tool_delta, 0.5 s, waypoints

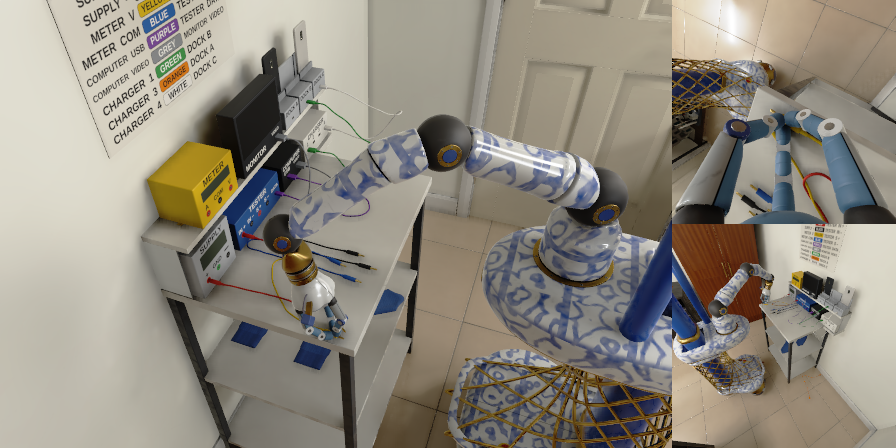R -47 911 678, 32 93 -18, -81 36 46, 2, tips 0 -7 145, 9 4 146, -9 4 146. Base. Camera 1749, -3 67 74, 100 4 0

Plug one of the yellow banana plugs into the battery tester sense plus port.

R498498492500500500498t500503499i495498498m507497497
